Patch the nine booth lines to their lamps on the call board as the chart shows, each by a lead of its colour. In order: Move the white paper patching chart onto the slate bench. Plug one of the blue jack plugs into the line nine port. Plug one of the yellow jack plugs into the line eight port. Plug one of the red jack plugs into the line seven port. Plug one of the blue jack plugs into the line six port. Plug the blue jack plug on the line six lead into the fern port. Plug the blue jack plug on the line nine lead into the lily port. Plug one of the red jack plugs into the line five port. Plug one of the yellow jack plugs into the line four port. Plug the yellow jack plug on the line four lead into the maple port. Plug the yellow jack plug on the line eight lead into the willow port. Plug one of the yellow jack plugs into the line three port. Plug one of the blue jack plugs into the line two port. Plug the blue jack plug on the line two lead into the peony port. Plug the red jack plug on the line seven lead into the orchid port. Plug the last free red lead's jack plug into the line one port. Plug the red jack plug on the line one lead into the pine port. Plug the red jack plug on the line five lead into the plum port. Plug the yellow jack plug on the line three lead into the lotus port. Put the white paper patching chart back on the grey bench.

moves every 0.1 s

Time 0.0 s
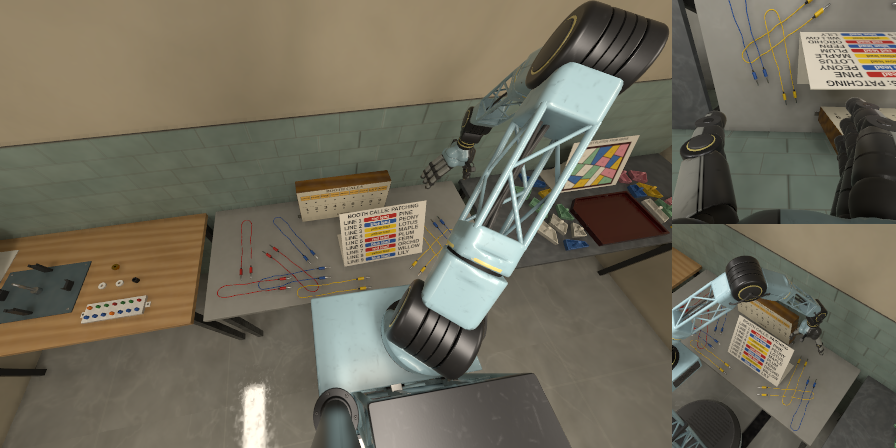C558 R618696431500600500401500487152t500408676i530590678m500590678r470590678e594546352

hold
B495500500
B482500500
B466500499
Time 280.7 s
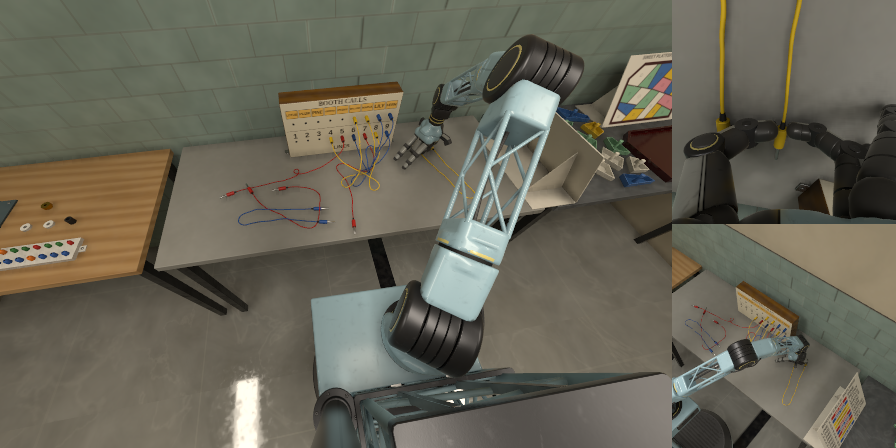C558 R595694466493600504416497445009t500481656i530621660m500513659r470619662e588561367

R500493500t500512495i500492506m500482490r500492506
R500489500i500492506m500482490r500492505
R500485500i500492506r500492505
R500483500t500512494i500492505m500481489r500492505
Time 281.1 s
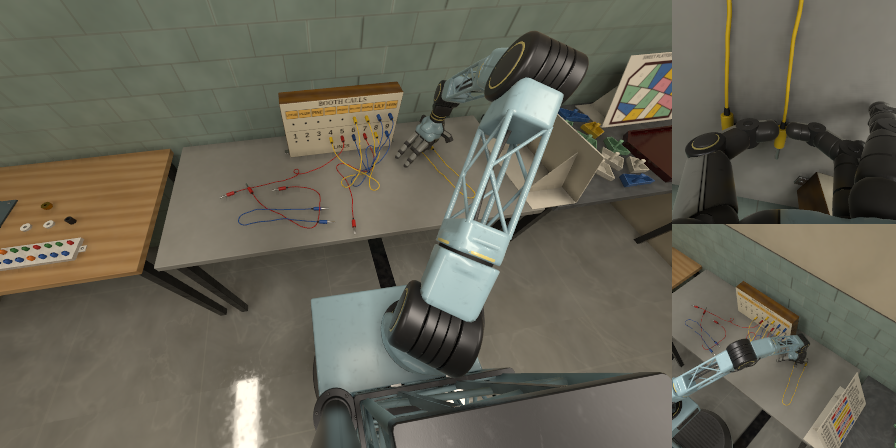C558 R595690466493600504416497445007t500482657i530612667m500512659r470609669e588559366

R500482500i500492505r500492505
R500484500i500492505r500492505
R500490500i500492504r500494503
hold
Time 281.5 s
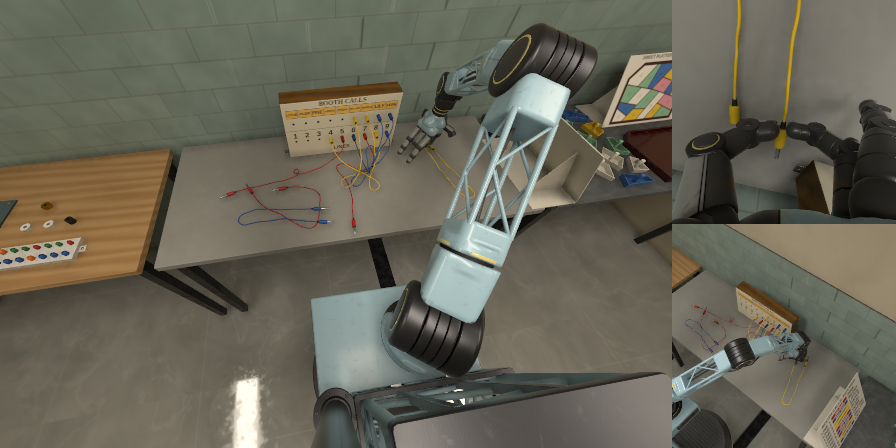C558 R595684466493600504416497445007t500482657i530603673m500512659r470601674e588556364

hold
Ri500495502r500497501
R500498499
R500491497i500496502r500496502
R500481492
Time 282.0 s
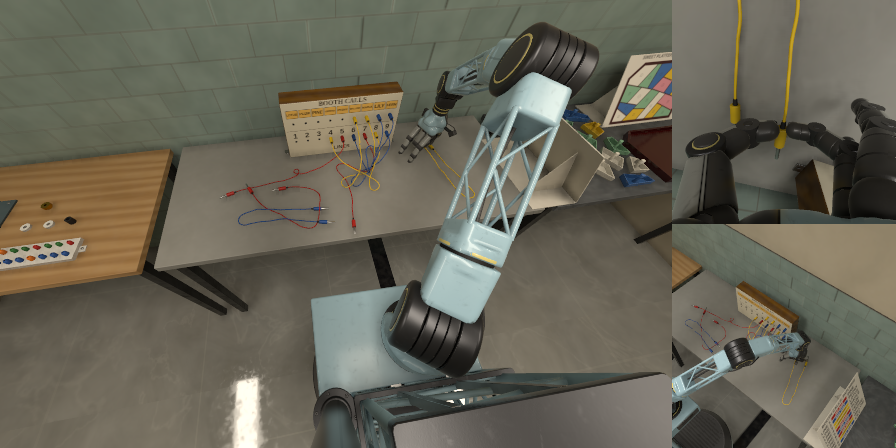C558 R595683465493600504416496445007t500482657i530596676m500512659r470596676e587555364

R500470480501501499500
R499463467501502498500
R496460457501502497500
R492462452501502497500
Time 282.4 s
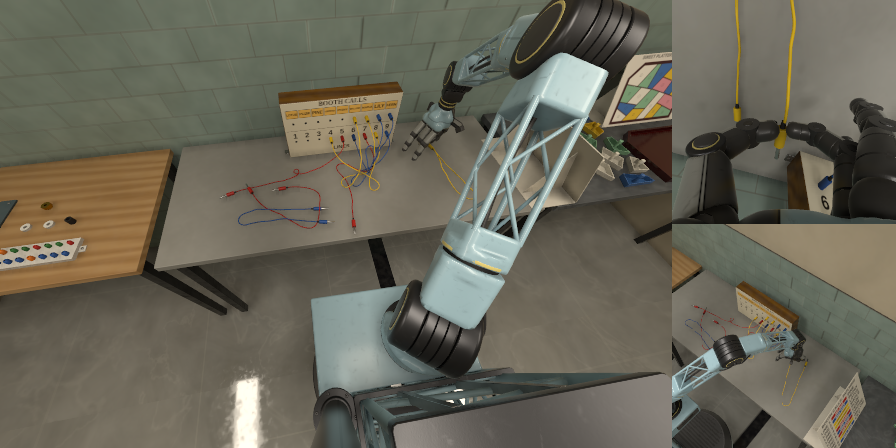C558 R594669454496600506415500447007t500482657i530594676m500512659r470595677e584540352

R485466450501502497500
R478469449500503497500
R468473451500503496500
R460478453500503496500
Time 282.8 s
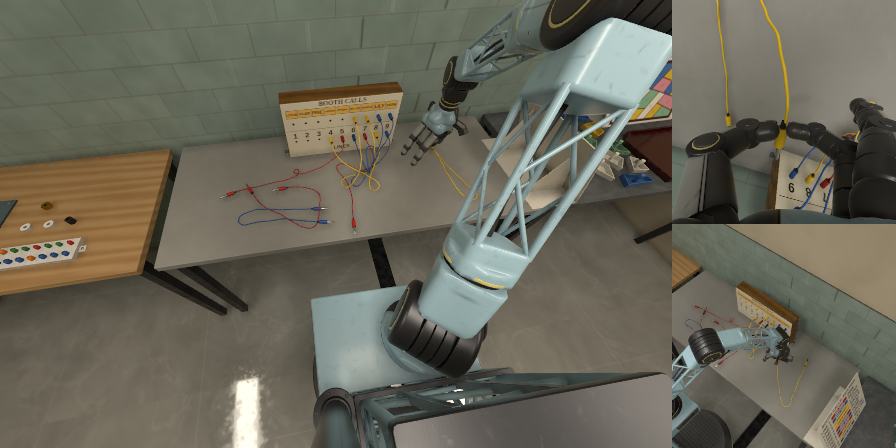C558 R586656433501600509413506451007t500482657i530594676m500512659r470594677e574521333

R452482457500503496500
R447487462500503496500
R442492468500502496500
R439495472501502496500
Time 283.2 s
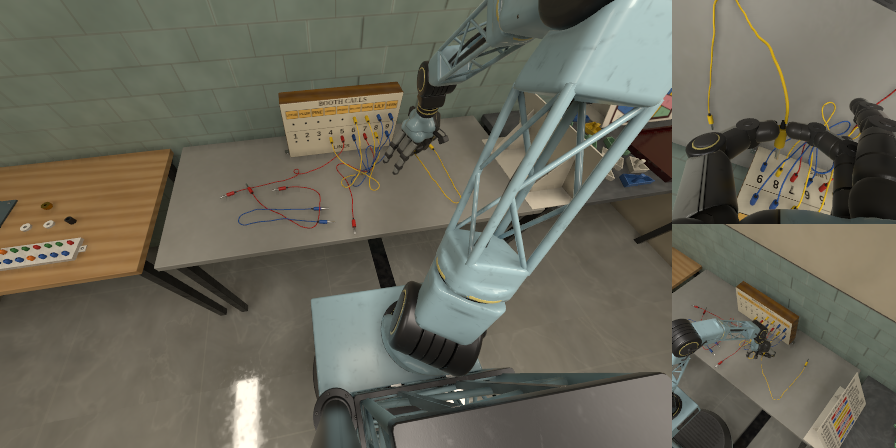C558 R564650417508599511412512454007t500482657i530594676m500512659r470594677e559511319

R438499477501503496500
R436502481500503496500
R435506488500503496500
R435509493501503496500
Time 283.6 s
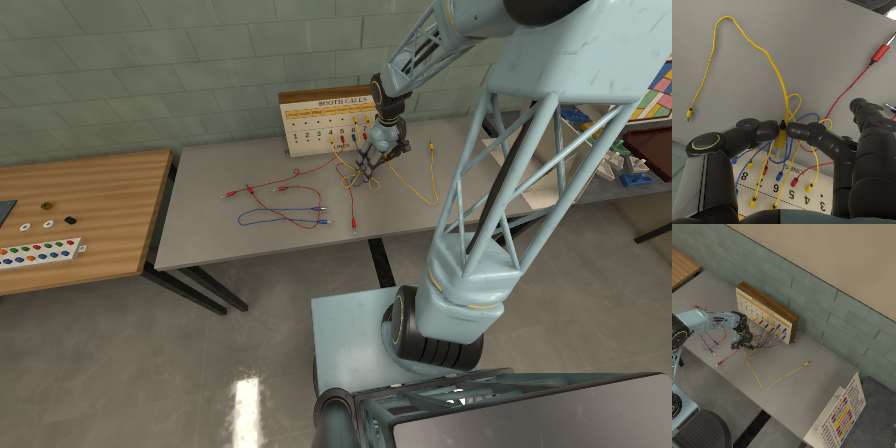C558 R538651409515598512411518458007t500482657i530594676m500512659r470594677e546508315

R435512499501503496500
R435515505500503496500
R438518514500502496500
R441521521501502497500
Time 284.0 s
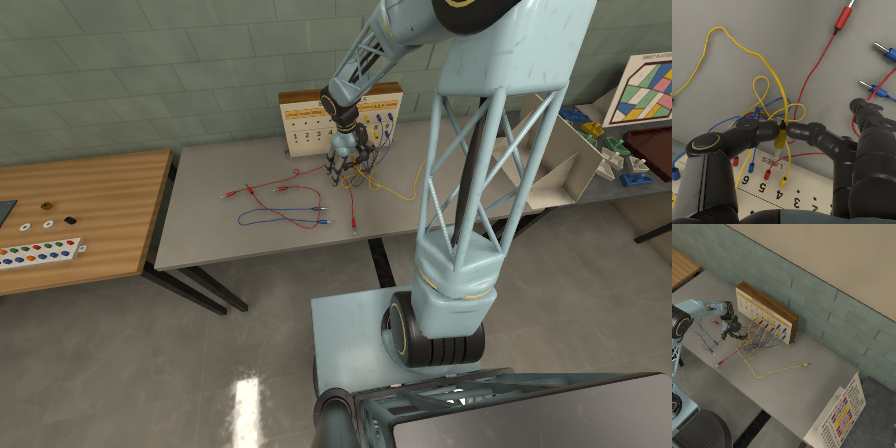C558 R512657411521597512411524462007t500482657i530594676m500512659r470594677e534513326

R447523530502502497500
R453524538501502497500
R461525545501502498500
R468524550501501499500
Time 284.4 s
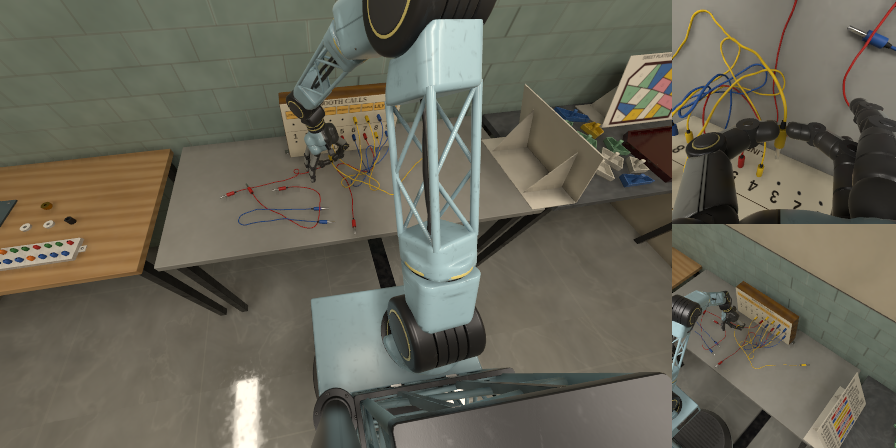C558 R492667426526596512410529466007t500482657i530594676m500512659r470594677e522526344

R477520549501500499500
R485516544501500499500
R491511533
R496506522
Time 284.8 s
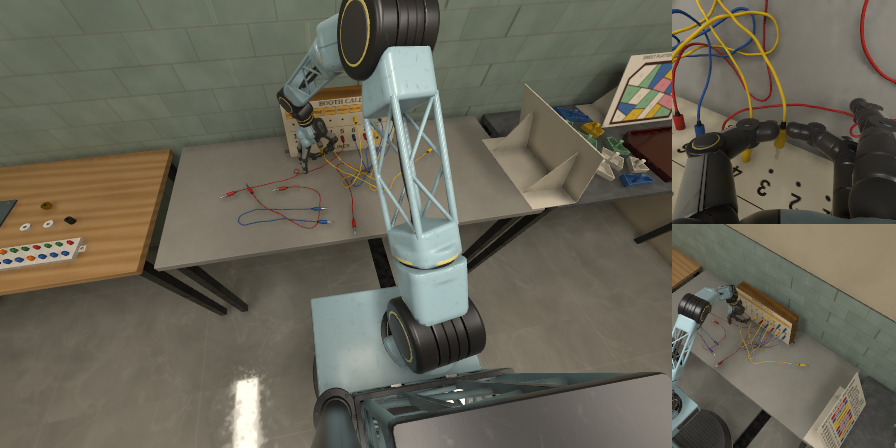C558 R484674444528595511411530466007t500482657i530594676m500512659r470594677e515540357

R499502513
R501500506
hold
R501500500501500500500
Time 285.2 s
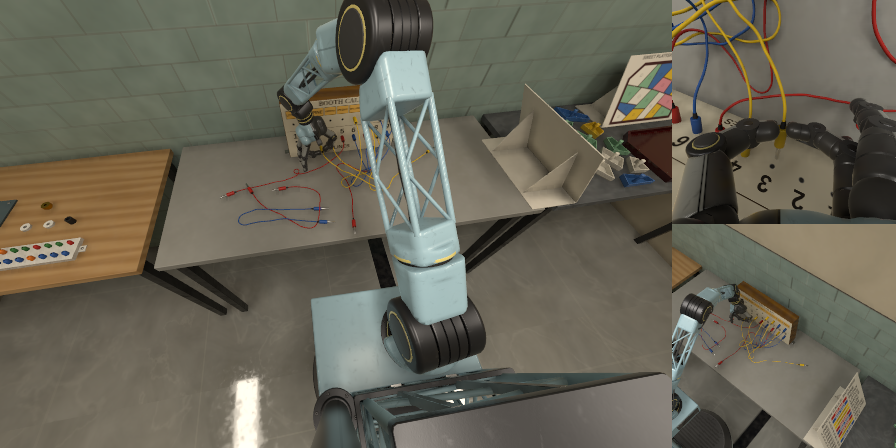C558 R484674447527595512411530466007t500482657i530594676m500512659r470594677e515542359

hold
hold
hold
R500499501501502500500
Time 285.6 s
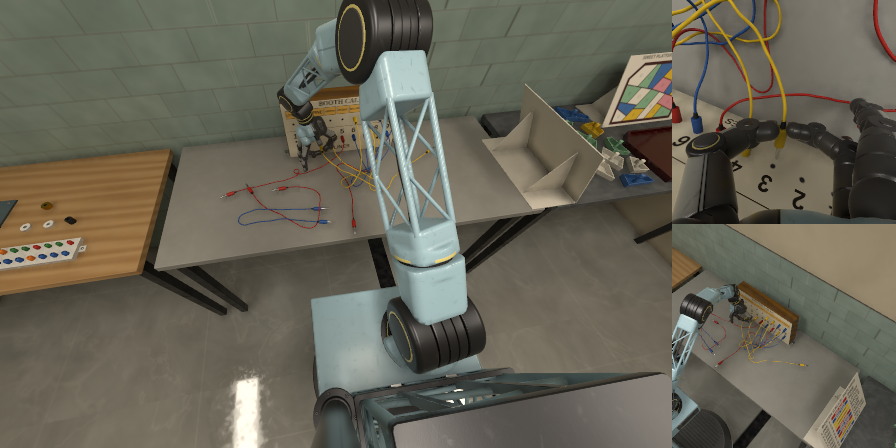C558 R484674448528595513411530467007t500482657i530594676m500512659r470594677e514542359

R499500502501503500500
R498500502501504500500
R499500503501504500500
R499499504
